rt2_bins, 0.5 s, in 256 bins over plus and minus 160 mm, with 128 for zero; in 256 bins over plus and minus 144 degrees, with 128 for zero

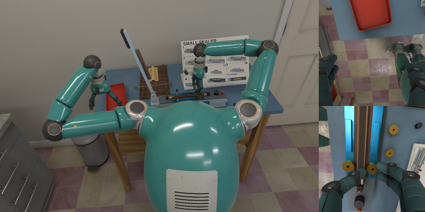R 417 -53 99, -1 2 -100, 96 27 0, 19, tips 0 -19 145, 12 17 146, -12 17 147. L 183 404 173, 0 0 -100, 0 -100 0, 126, tips 0 75 145, 12 -74 147, -12 -74 147. Base. Camera -554 28 826, 74 11 -66, 8 -99 -8

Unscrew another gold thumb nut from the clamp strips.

0 128 129 128 127 129 71 217 128 128 128 128 128 128 128 128 128 128 128 128 128 128 128 0 128 128 128 128 128 128 128 128 128 128 128 128
